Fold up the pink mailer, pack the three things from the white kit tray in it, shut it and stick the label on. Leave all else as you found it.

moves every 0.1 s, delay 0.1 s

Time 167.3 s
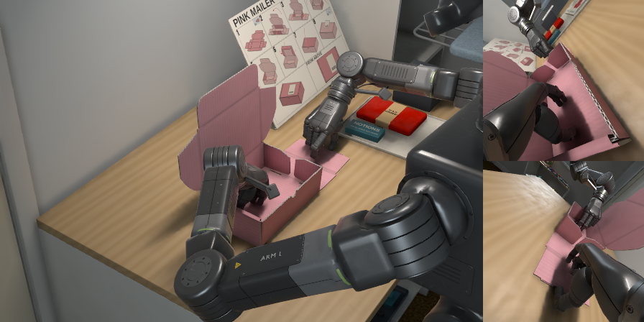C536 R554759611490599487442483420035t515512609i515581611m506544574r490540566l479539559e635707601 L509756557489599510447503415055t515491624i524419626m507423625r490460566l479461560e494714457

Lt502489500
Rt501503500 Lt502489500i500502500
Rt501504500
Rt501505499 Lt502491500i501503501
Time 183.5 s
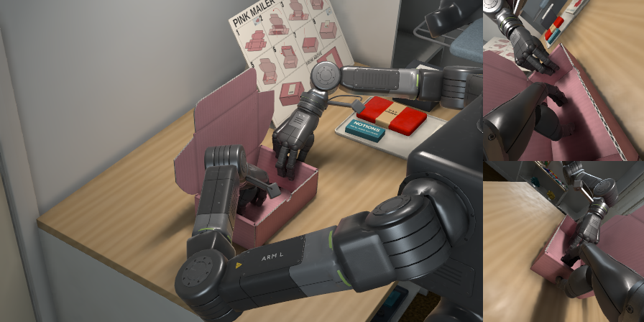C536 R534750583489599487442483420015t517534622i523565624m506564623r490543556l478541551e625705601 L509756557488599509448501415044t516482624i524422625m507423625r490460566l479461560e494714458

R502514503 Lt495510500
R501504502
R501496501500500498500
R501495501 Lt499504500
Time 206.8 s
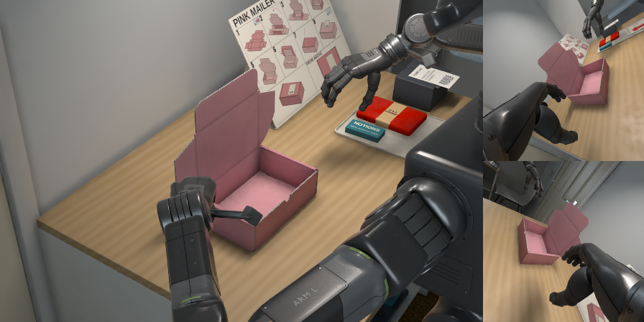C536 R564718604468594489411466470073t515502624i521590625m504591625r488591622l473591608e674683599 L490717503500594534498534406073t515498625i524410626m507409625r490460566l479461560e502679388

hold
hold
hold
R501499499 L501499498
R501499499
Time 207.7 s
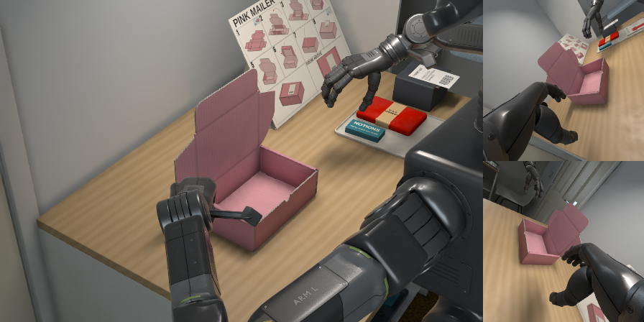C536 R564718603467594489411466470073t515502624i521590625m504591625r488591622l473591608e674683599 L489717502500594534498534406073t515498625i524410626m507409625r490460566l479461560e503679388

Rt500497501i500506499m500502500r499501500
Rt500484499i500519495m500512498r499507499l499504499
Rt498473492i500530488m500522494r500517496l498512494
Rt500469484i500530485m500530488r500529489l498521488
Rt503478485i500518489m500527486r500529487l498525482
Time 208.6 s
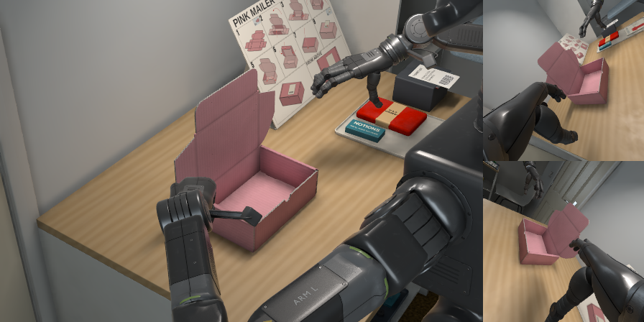C536 R564718604467594489411466470096t515465607i521629608m504629609r487627607l470621588e674683599 L489717502500594534498534406073t515498625i524410626m507409625r490460566l479461560e503679388

R503505502499507499500t500507506i500491507m500491507r500490508l502491509
R505510505497514498500t500512510i500488510m500488510r500487510l501494505
R507514507497519497500t500511509i500488509m500488509r500488508l500495504
R507513507497520498500t500509506i500495504m500495504r500494504
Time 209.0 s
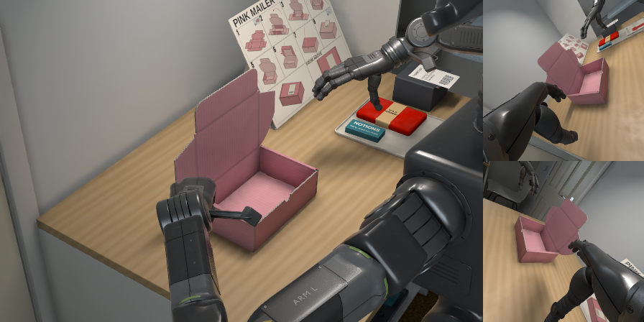C536 R565720605468594491408466479096t515470612i521622613m504623615r487621613l472614595e676681598 L489717502500594534498534406073t515498625i524410626m507409625r490460566l479461560e503679388

R508510508497520498500i500495503m500495503r500497502
R509506511497520498500t500501501i500498501m500499500 L500500500
R510503513497519498500t500503500i500492503m500495501
R511502513497520498500t500497498i500498501m500499501
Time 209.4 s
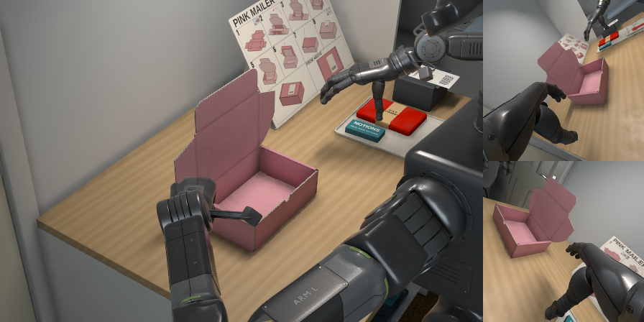C536 R568724608469595495405469506096t515479619i521615619m504615620r487615617l472608599e681678595 L489717502500594534498534406073t515498625i524410626m507409625r490460566l479461560e503679388

R511502513497520498500t500502501i500501500m500501500
R510501513497520498500t500511504i500497501m500498501
R510501514497520498500t500502501i500501499m499500500
R510501514497520498500t500498499i500501500m500500501l499504497
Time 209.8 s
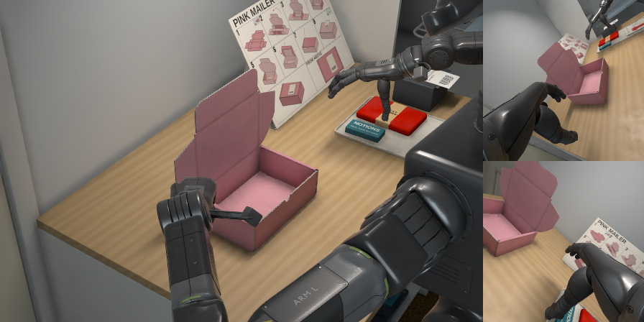C536 R572725614471596500409473532096t515482620i521612620m504614621r487614617l472608599e684675593 L490718502500594534498534406073t515498625i524410626m507409625r490460566l479461560e503679388

R510501514497520497500
R511501514497520497500t500498499
R510501514497520498500l500502499
R510502514497520498500
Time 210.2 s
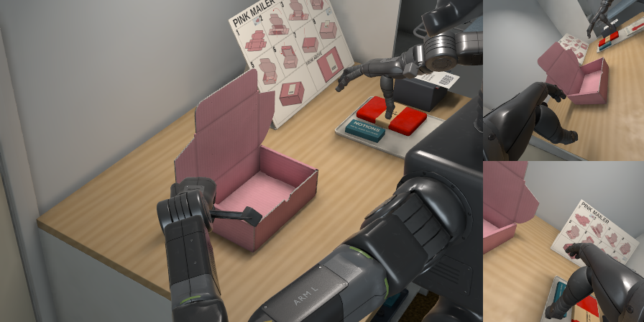C536 R576726620475597503421477557096t515481619i521613620m504614621r487614617l472611598e685674593 L490718502500594534498534406073t515498625i524410626m507409625r490460566l479461560e503679388

R510501514497520498500
R510501514497520498500
R510501514497520498500
R510502514497519497500
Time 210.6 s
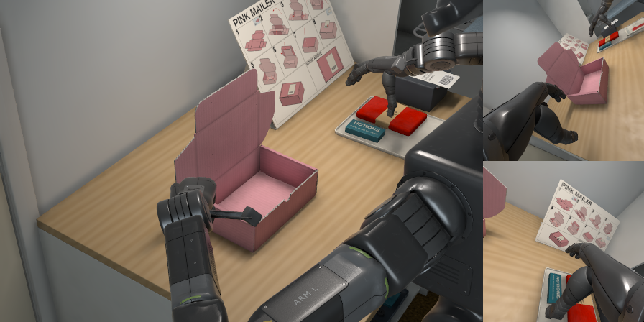C536 R581726625478597506439482577096t515481619i521613620m504614621r487614617l472612597e684675594 L490718502500594534498534406073t515498625i524410626m507409625r490460566l479461560e503679388

R510502514497519497500
R510501514497520497500
R510501514497520498500
R510501514497520498500
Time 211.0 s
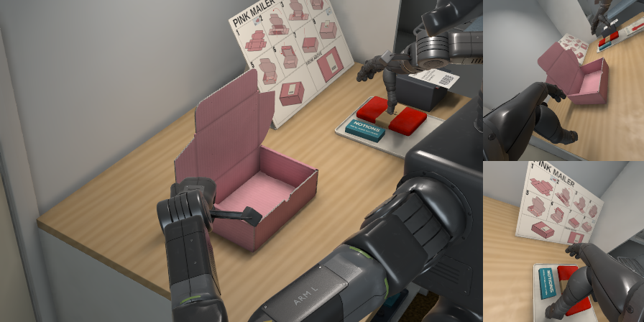C536 R586727632484598507465488593096t515481619i521613620m504614621r487614617l472612597e680679596 L490718502500594534498534406073t515498625i524410626m507409625r490460566l479461560e503679388

R510502514498519497500e488506507
R510501514498519497500
R510501514497520497500
R510502514497520498500
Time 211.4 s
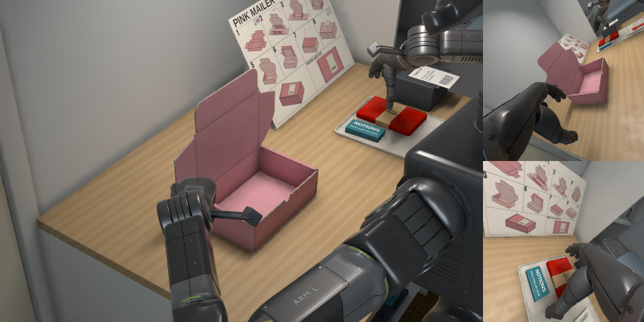C536 R589728637488599507488491599096t515481619i521613620m504614621r487614617l472612597e677680598 L489718502500594534498534406073t515498625i524410626m507409625r490460566l479461560e503679388

R510502514497519498500
R511501515497519497500
R510501514497520497500
R510501514497520497500
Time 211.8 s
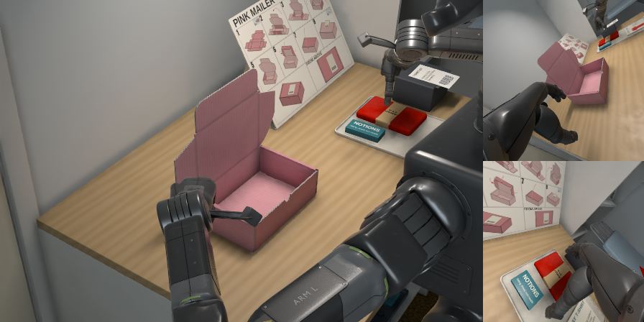C536 R594729643493600505515496599096t515481619i521613620m504614621r487614617l472612597e671684600 L489718502500594534498534406073t515498625i524410626m507409625r490460566l479461560e503679388

R510501514497520498500
R511501514497519498500
R511502515498519498500
R510501514498519497500
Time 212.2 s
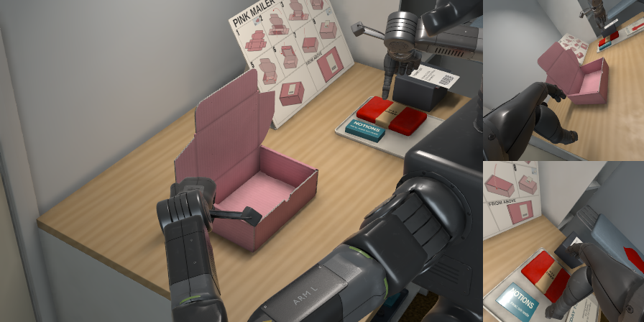C536 R598730648497600502541499591096t515481619i521613620m504614621r487614617l472612597e665687602 L489718502500594534498534406073t515498625i524410626m507409625r490460566l479461560e503679388

R507500510498513498500
R503499504499506499500
R501500500
hold
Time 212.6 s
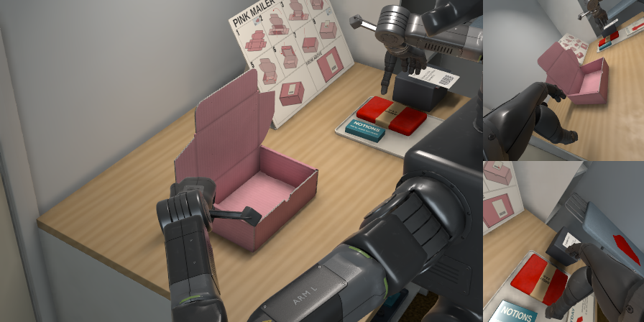C536 R601730653500600499557500582096t515481619i521613620m504614621r487614617l472612597e660689604 L489718503500594534498534406073t515498625i524410626m507409625r490460566l479461560e503679388

hold
R501522500500501500500i500499500m500499500r500499501l500499501
R502543500500502500500e501510497
R503552499e500512497
